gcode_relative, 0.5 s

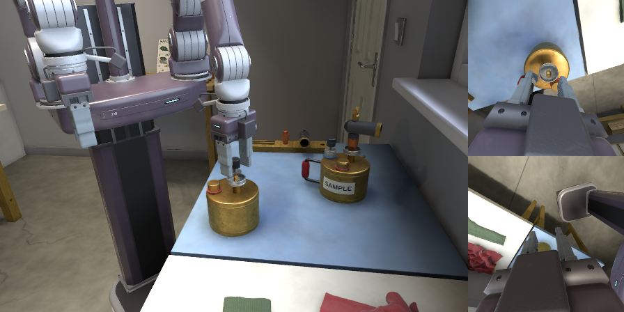R 353 -213 273, 0 0 -100, -100 6 0, 38. L 459 62 158, -1 0 -100, 18 -98 0, 53. Base. Camera 997 -321 486, -74 52 -42, 59 80 -5

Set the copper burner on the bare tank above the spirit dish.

T1 G91 G1 X-0.2 Y0.3 Z0.1
T2 G91 G1 X-50.3 Y84.3 Z30.0 A0.1 B0.1 C4.1 S42.6
